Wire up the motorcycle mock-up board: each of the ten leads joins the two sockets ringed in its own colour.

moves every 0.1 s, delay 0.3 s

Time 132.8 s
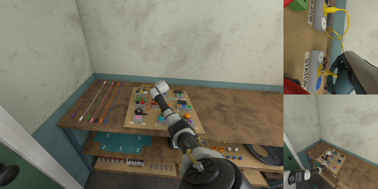C536 R548629440559567545442496581002t518534606i519556608m507545563r490543556l478542551e547606321 E459534

R497499495
R496500495
R494500494
R494501494t501506497i502492495
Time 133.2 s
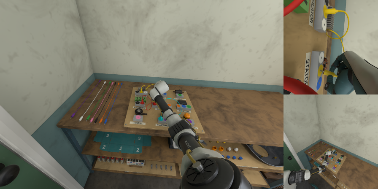C536 R547629439559567546442496581002t518534606i518556608m507545563r490543556l478542551e547607320 E459534

Rt501507496i502490494
Rt501510495i502488494
R500500498t501512494i502487493
Rt502513493i503485491
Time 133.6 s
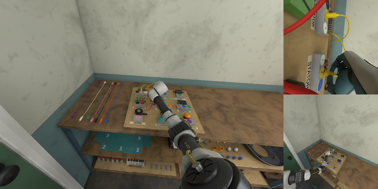C536 R545630438559567546442496581002t518534606i519556608m507545563r490543556l478542551e547608320 E459534

Rt502515492i500484490
Rt504523485i502477482m500499501l500500501
R501499499t505527480i506473476
R501502499t505528480i506472476
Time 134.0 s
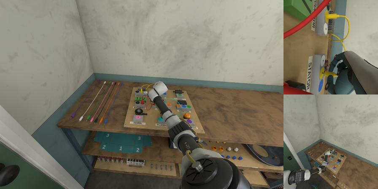C536 R545630437559567546442496581002t516534606i519557609m507545563r490543556l478542551e547608319 E459534

R501505499m500500499l501500500
R501508498500500500500
R501510499t506527480i507471475
R502511498
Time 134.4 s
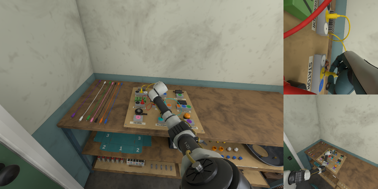C536 R545631438559567546442496581000t515536606i518557610m507545563r490543556l478542551e547608320 E459534

R503512498
R502512499
R499510500
R499511499
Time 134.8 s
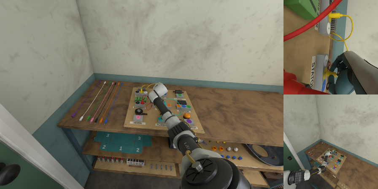C536 R545633438559566546441495581000t515536606i518557610m507545562r490543556l478542551e547609320 E459534

R500512498
hold
hold
R500512499
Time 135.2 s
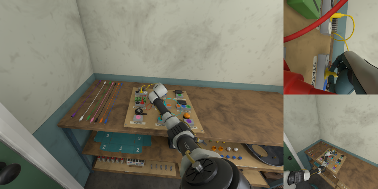C536 R545633439559566547441495581000t515536606i518558610m507545562r490543556l478542551e546609320 E459534

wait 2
R500506499
R500500499
R499496499
R499493499
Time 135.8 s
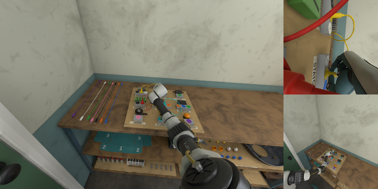C536 R545633439559566547441495581000t515536606i518558610m507545562r490543556l478542551e547609320 E459534

R499496499
R499499498
R499500498
Rt506526481i507472476l500500499
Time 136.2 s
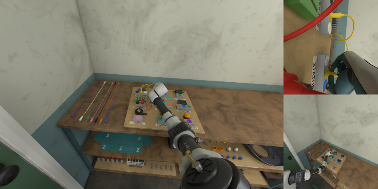C536 R545633437559567545442496581000t516536606i518557610m507545562r490543556l478542551e547609319 E459534

hold
Rt506527480i507471475
Ri507472476
Rt505519489i505480484m500500503r500499502l500499501
R500499499t502500498i501500495m500499506r500497504l501498505
R499498498t500486501i498516498m500497508r500498508l501498508
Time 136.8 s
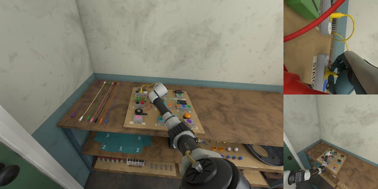C536 R545633438559567546442496581000t515536606i518557610m507545562r490543556l478542550e547609319 E459534

R498496497t500482501i498519498m499499508r500499507l500499504
R495491495t500485501i498516501m499501506r500500506l500500502
R493484493i499506500r500500504l500500502
R491476491t501499500i500501501r500500502
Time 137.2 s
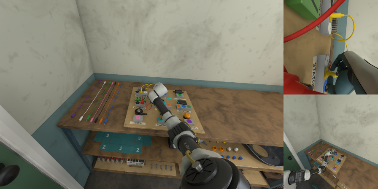C536 R544633437559567546442496581022t516521607i517573607m506542572r490540564l478540557e547609319 E459534

R489468490i500499500
R490461490r500500499l500499501
R492458492
R494458494
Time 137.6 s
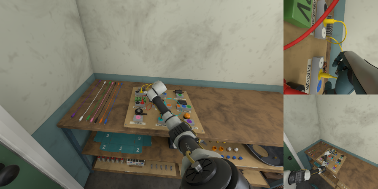C536 R541624434559567546442496581027t517518607i516576608m506544574r490540567l478540559e548609319 E459534

R496462496t499500500
R498476497l501500500
R499490498
hold
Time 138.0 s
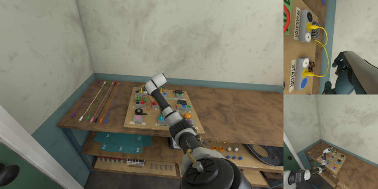C536 R538608432559567546442496581026t517518607i516575607m506544574r490540566l478539560e548605322 E459534

hold
hold
hold
R480500491496498505500t499493507i499510511
R459502484491495510500t499489513i499510513
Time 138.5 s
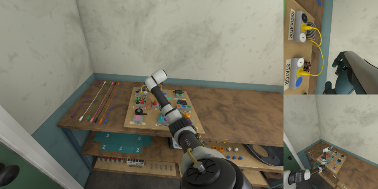C536 R538606432559567546442496581026t516518607i516575607m506544574r490540566l479539560e548604322 E459534

R450502481489494511500t499489512
R450502480488493511500i500503504
R452501479488493511500t499498502
R452500477488493511500t500500501
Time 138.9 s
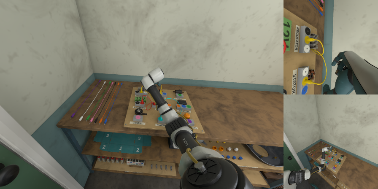C536 R524608427548577541438498578042t515508619i515585620m506544574r490540566l479539560e541605323 E459534

R454500476488493510500t501500500
R454500475488492509500
R454502474487492509500
R455504473487492508500
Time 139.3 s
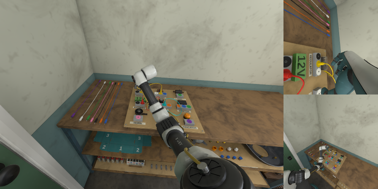C536 R500609416530591529429501570045t515506621i515587622m506544574r490540566l479539560e530605324 E459534

R456506472487492507500
R459509471487491506500
R461513469487491505500
R462516467487491504500
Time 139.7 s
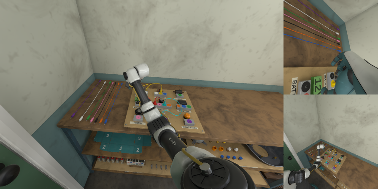C536 R483612406518597516421505562045t516506621i515587622m506544574r490540566l479539560e520605323 E459534

R464518465486490503500
R466519464486488502500
R470518463487487500500
R474516462487486499500t499500500
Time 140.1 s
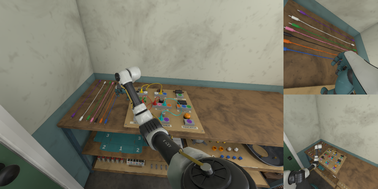C536 R465620390511599496412512546045t516506621i515587622m506544574r490540566l479539560e512606320 E459534

R479513463488486498500
R483510464489485497500
R487507466490485496500
R490504469492485496500
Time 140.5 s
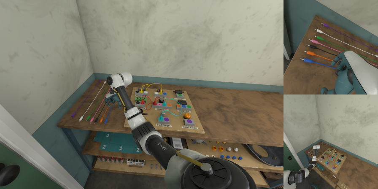C536 R455628374516597481405520524044t515506621i515587622m506544574r490540566l479539560e504608316 E459534

R494502481495491498500
hold
R501498499
R501498499500500500500
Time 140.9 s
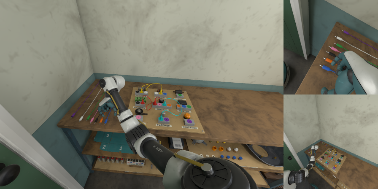C536 R451630364523594475404526506044t515506621i515587622m506544574r490540566l479539560e498608313 E459534

R500500498
R499505499
R499511499500499499500
R499516499
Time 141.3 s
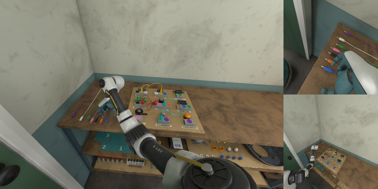C536 R451630364523594474403526506044t515506621i515587622m506544574r490540566l479539560e498608313 E459534

R500516499
R500512499
R501507499
R505503498
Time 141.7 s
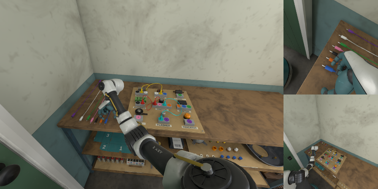C536 R451637364524594474404526505044t515506621i515587622m506544574r490540566l479539560e498609312 E459534

R509500498
R511499498
R511499498
R511499498
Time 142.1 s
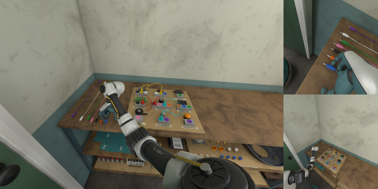C536 R453639364524594475404526505045t515506621i515587622m506544574r490540566l479539560e500611312 E459534

R511497498
R506487499
R500478499
R497481499
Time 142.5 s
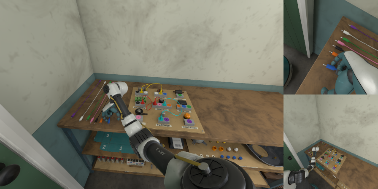C536 R458638364524594475404526505045t515506621i515587622m506544574r490540566l479539560e504613312 E459534

R498491498
hold
hold
hold
